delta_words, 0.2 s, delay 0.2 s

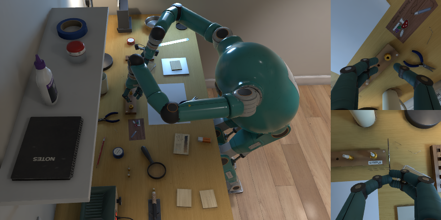R -112 1198 1431, -37 93 -2, -6 0 100, 0, tips 0 4 134, 12 14 135, -12 14 135. L -149 1206 1206, -12 99 2, -73 -8 -68, 33, tips 0 26 145, 12 -24 147, -12 -25 146. Base. Camera 1294, 1 73 68, 100 -1 0

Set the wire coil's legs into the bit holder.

R right 0t500517486i500485491m500485491 L left 6 down 17 near 6 tipaway 1 ccw 34 tipright 4 close 1t500500500i500501500m500500500 B500500500
